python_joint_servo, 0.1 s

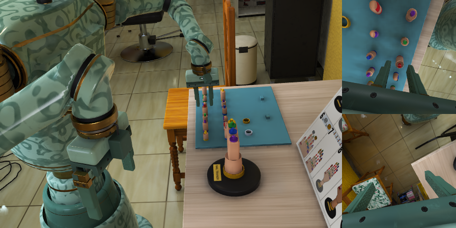R joints 93 69 -64 111 149 -141 97, 439 -363 1045, 0 0 -100, 0 100 0, 110. L joints 84 71 -101 122 -134 84 -43, 386 321 811, 2 0 -100, -96 -28 -2, 36. Torso joints 281. Base. Camera 741 -744 1463, -36 77 -52, 93 36 -11
right.servo_j([1.622, 1.200, -1.118, 1.932, 2.603, -2.454, 1.685])
right.gripper.move(0.110)
left.servo_j([1.467, 1.237, -1.757, 2.132, -2.334, 1.464, -0.743])
left.gripper.move(0.036)
torso.move(0.281)
base.move(0.000, 0.000, 0.000)

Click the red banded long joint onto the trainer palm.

right.servo_j([1.623, 1.201, -1.118, 1.933, 2.603, -2.454, 1.685])
left.servo_j([1.420, 1.214, -1.767, 2.103, -2.360, 1.414, -0.712])
